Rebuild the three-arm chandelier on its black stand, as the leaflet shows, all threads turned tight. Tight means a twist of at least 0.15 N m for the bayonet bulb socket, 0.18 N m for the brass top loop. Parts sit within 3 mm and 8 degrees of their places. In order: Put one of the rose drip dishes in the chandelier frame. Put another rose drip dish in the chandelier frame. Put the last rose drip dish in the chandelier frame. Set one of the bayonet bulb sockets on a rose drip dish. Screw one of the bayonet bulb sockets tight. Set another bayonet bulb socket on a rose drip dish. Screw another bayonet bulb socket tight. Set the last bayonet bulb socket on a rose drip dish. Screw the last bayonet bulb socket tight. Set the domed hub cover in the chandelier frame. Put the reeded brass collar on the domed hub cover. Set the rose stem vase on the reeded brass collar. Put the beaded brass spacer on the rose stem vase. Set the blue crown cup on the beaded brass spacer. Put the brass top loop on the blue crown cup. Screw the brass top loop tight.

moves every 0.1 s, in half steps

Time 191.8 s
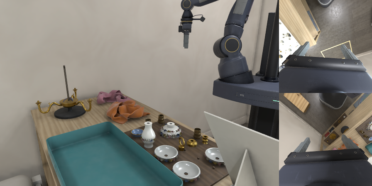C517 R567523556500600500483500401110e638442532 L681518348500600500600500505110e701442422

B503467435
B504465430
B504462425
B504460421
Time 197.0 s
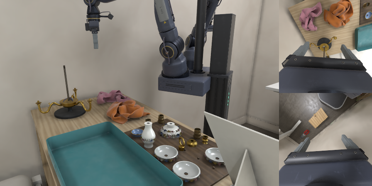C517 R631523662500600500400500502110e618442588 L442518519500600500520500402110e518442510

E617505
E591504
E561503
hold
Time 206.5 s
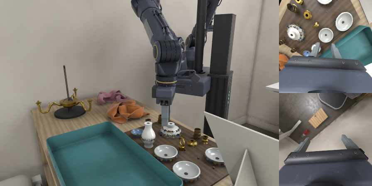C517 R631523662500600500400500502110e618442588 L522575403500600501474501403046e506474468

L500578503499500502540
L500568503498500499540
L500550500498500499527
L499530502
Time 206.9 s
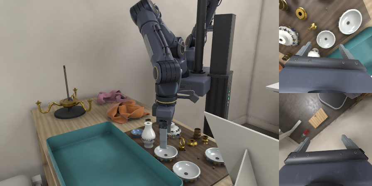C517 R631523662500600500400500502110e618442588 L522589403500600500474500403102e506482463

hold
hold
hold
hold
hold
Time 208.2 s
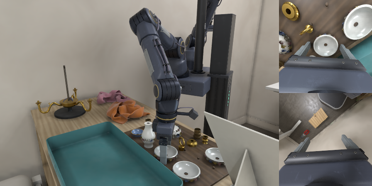C517 R631523662500600500400500502110e618442588 L522602403500600500474500403102e505491458

hold
L499498502500500500460
L500498500500500500460
L502498501500500500460
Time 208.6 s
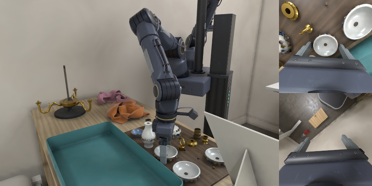C517 R631523662500600500400500502110e618442588 L522602403500600500474500403090e505491458

L502498501500500500460
L500498503500500500460
L500498503500500500490
L500498503499500502490
L500498503499500502490
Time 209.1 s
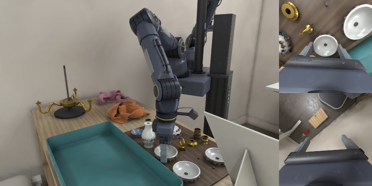C517 R631523662500600500400500502110e618442588 L522602403500600500474500403082e505491458

hold
hold
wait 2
L500476500
L500448500
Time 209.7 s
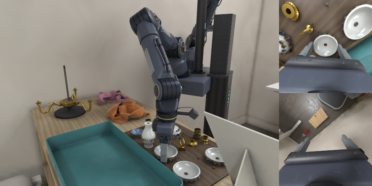C517 R631523662500600500400500502110e618442588 L522601403499600500474500403082e505490459

L500418503
L499400504
L495392506501498498500
L487396515501494498500e495442543
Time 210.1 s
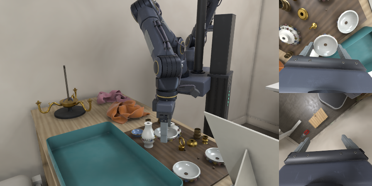C517 R631523662500600500400500502110e618442588 L522581403500600500475500403082e506477465

L464416540500484500500e484442557
L440442565500474500500
L424472582501468498500
L416490588500462500500
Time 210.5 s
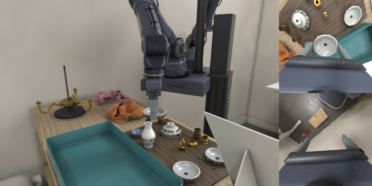C517 R631523662500600500400500502110e618442588 L510568415500600500492500400082e502465479

L415498593500460500500
L415498593502462501500
L414498590502462501500
L416500588500462500500e480482561
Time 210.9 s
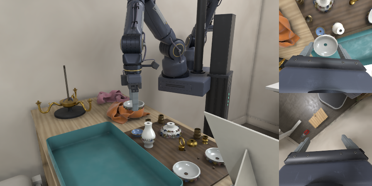C517 R631523662500600500400500502110e618442588 L491568434500600499521500402082e499458493

L415500593500460500500
L416500591500462500500
L417498590502462501500
L417498590502462501500
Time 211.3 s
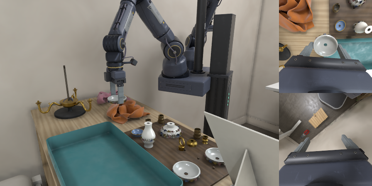C517 R631523662500600500400500502110e618442588 L473568454500600499548499412082e494455506

L413498592502460501500e468506567
L414500590500462500500
L414500590500462500500
L416500591500462500500
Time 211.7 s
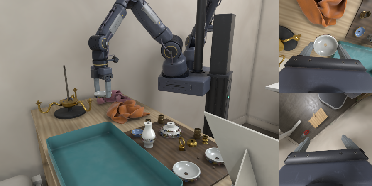C517 R631523662500600500400500502110e618442588 L454568473500600499571499429082e488457521

L416498591502460501500
L421500585502462501500
L434510570502470501500
L453522550500480500500
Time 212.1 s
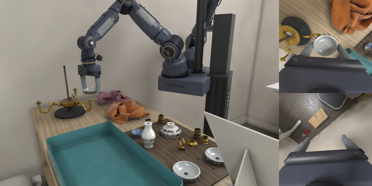C517 R631523662500600500400500502110e618442588 L437569490500600499587499450082e482463534

L474530528502488501500e478530523
L492532509
L500520500
L503506500500498500500
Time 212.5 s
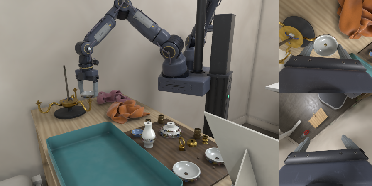C517 R631523662500600500400500502110e618442588 L433576494500600500589500455082e478468537

hold
hold
hold
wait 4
L504500498
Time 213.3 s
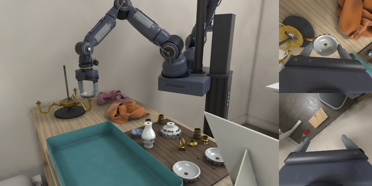C517 R631523662500600500400500502110e618442588 L433576494500600500590500456082e478468537

hold
hold
hold
L504504498
L505508497
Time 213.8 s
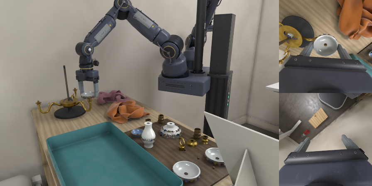C517 R631523662500600500400500502110e618442588 L434577494500600500590500456082e477468537

L505510497
L503508500
L503508500
L503506500
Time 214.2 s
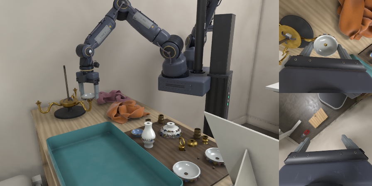C517 R631523662500600500400500502110e618442588 L434579493500600500590500456082e477469536

L503504500
hold
hold
L503506500
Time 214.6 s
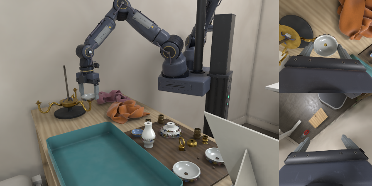C517 R631523662500600500400500502110e618442588 L434579493500600500590500456082e476470536

L503512500
hold
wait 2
L503500500500500500518
hold
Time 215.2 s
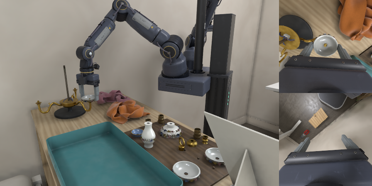C517 R631523662500600500400500502110e618442588 L434581493500600500590500456082e476471536

hold
hold
hold
hold
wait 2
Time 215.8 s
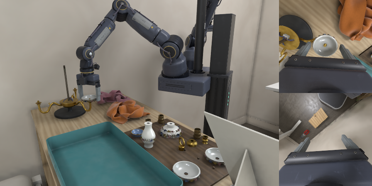C517 R631523662500600500400500502110e618442588 L434581493500600500590500456100e476471536

L502474501
L503450500
L507432495499502502500
L517426483500504500500
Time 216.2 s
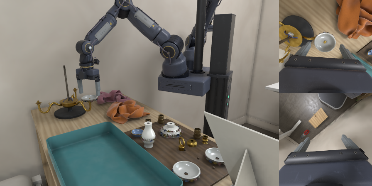C517 R631523662500600500400500502110e618442588 L435572493500600499589500455100e480466536

L541446454500510500500
L564476426500516500500
L577494411500518500500e521478444
L580498408500518500500
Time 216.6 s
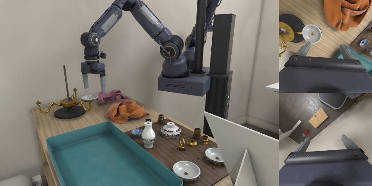C517 R631523662500600500400500502110e618442588 L447565479499600500585500447100e486458527

L584500406500518500500
L581500409500518500500
L580498408498520499500
L581498406498520499500
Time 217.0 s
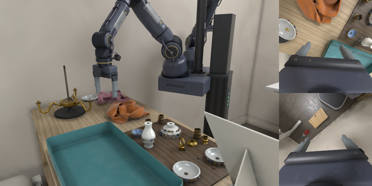C517 R631523662500600500400500502110e618442588 L464565459499600500576500435100e491456513

L580498408500518500500e510508441
L581498406500518500500e506514443
L578500409498520499500
L581500409498520499500
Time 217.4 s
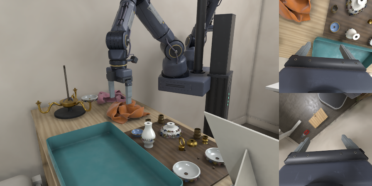C517 R631523662500600500400500502110e618442588 L482565439500600500566500425100e493458500

L581498409500518500500
L578498409499518502500
L580498408498518499500
L581500409498518499500
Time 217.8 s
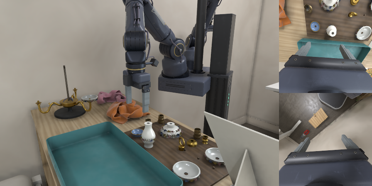C517 R631523662500600500400500502110e618442589 L499565419500600500555500416100e496464485

L583500407500520500500e518548429
L581498409499520502500
L580498408499520502500
L578500409497518500500
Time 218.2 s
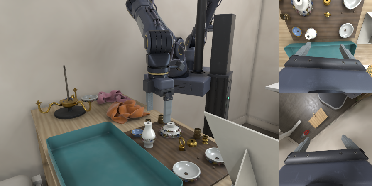C517 R631523662500600500400500502110e618442588 L517565399499600500542501409100e502475469

L580512410498518499500
L572526420500516500500
L554548438500512500500
L537568458497508500500
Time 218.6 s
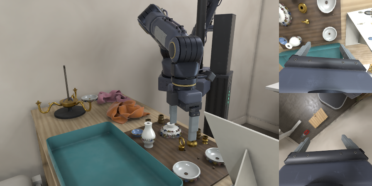C517 R631523662500600500400500502110e618442588 L532571382500600501531501405100e514490454

L518580479497506500500
L506584492
L501568498e498544490
L499548502
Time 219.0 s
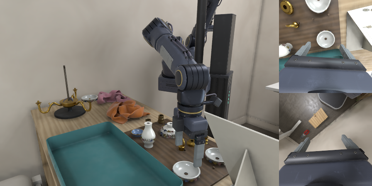C517 R631523662500600500400500502110e618442589 L535588379500600500528501404100e517502450

L497524503
hold
hold
hold
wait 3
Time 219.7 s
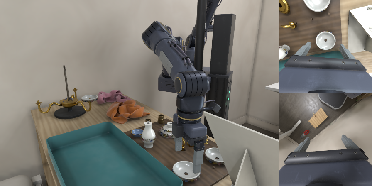C517 R631523662500600500400500502110e618442588 L535592379500600500528500404100e517504449

hold
L497496503
hold
hold
hold
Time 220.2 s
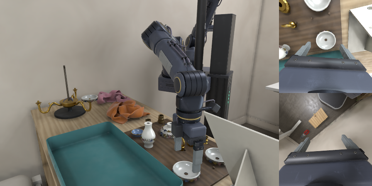C517 R631523662500600500400500502110e618442588 L534591379500600500528500404100e517503449

L502512501
L502526501500498500500
L500538503
L499540502
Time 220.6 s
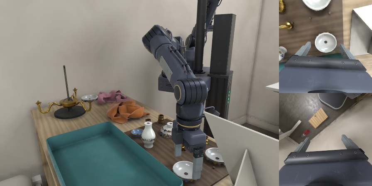C517 R631523662500600500400500502110e618442588 L534598379500600500529500404100e517507448

L499534502
L500526503
L500514503
hold
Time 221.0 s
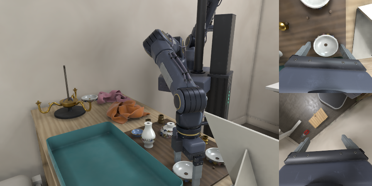C517 R631523662500600500400500502110e618442588 L534603379500600500529500404100e518511448

hold
L500498503500500500460
L500498503500500500460
L499498502500500500460
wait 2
L502498501498500499460
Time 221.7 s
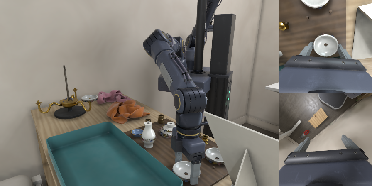C517 R631523662500600500400500502110e618442588 L534603379500600500529500404079e518511448

L502498501498500499460
L500498503500500500490
L500498503500500500490
L500498503500500500490
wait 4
L499476502
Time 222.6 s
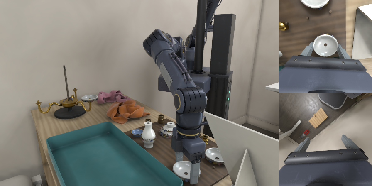C517 R631523662500600500400500502110e618442588 L535603379500600500529500404078e518511448

L499450502
L499420502
L500402503
L498394506e490442518
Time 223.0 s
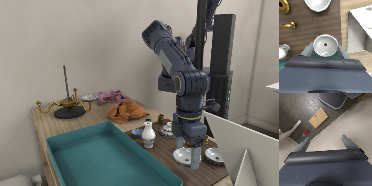C517 R631523662500600500400500502110e618442588 L534588379500600500529500404078e517501450

L492396516500502500500e485436524
L475414542500506500500e469426540
L458440569500508500500e454420555
L443466590500510500500
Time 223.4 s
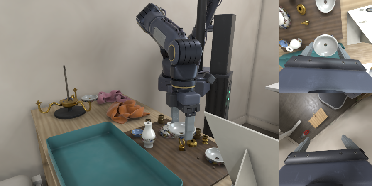C517 R631523662500600500400500502110e618442588 L529570387499600499526499403078e510485458

L437486601501510498500
L433498605501512498500
L434500604502512501500
L434498604502512501500
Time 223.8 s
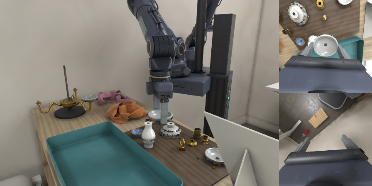C517 R631523662500600500400500502110e618442588 L515569408499600499517499401078e502469474

L438498602501510498500
L438498602501510498500e492454569
L434498604500512500500e499456567
L437498601500512500500e507458560
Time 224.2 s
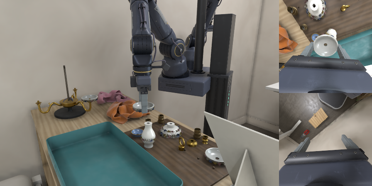C517 R631523662500600500400500502110e618442588 L501569430500600499509499400078e501458489

L437498601500512500500e509462555
L435498602502510501500e512468551
L435498602502510501500
L434500604501512498500
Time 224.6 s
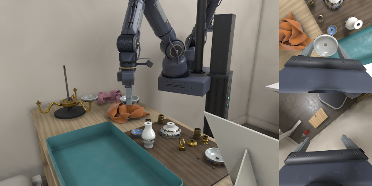C517 R631523662500600500400500502110e618442588 L487569452499600499501499400078e503451501

L435500602501512498500
L437498601500512500500
L437498601502512501500
L435498602502512501500
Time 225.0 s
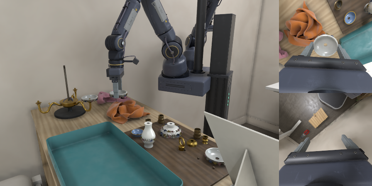C517 R631523662500600500400500502110e618442588 L472569473500600500492500400078e504448509

L435500602500512500500
L437500601500510500500
L435498602502510501500e476506553
L438498599502512501500
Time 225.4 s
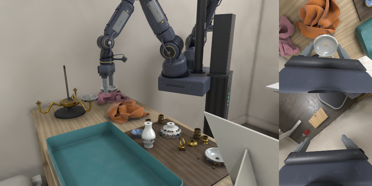C517 R631523662500600500400500502110e618442588 L458569495500600500484499401078e500448520

L435500602500512500500
L437500601500512500500
L435498602502512501500
L435498602502512501500
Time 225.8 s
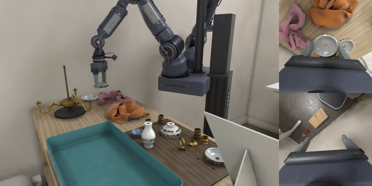C517 R631523662500600500400500502110e618442588 L444569517500600500475500403078e494452532

L437498601500512500500
L434500598500512500500
L426500595502512501500e468540557
L416498581502510501500
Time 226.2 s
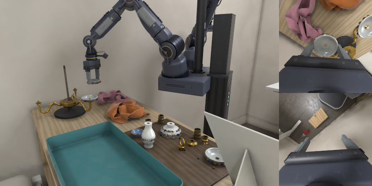C517 R631523662500600500400500502110e618442588 L428569538500600500466500406078e487459544

L408498566500510500500
L399498546502512501500
L397502526502512501500
L412510505502510501500
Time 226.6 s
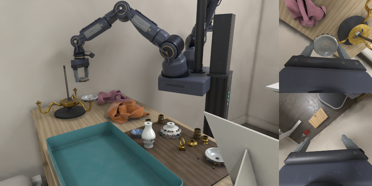C517 R631523662500600500400500502110e618442588 L407569549501600500459500409078e476474549

L438522490500506503500
L466528487
L488530493
L498518499
